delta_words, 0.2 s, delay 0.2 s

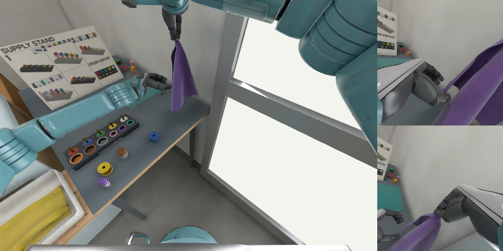R -47 166 502, -4 95 30, 5 -30 95, 0, tips 11 50 121, 18 47 123, 2 54 125. L -97 350 523, 82 41 39, 43 0 -90, 38, tips 15 -21 124, 21 -73 125, 4 -73 125. Base. Head 0 50. Camera 519, 0 77 64, 100 0 0

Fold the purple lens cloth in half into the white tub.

R right 0t507515493i501490495m502491496 L right 18 down 2 away 19 tipaway 0 open 1t500500500 B500500500 E499500
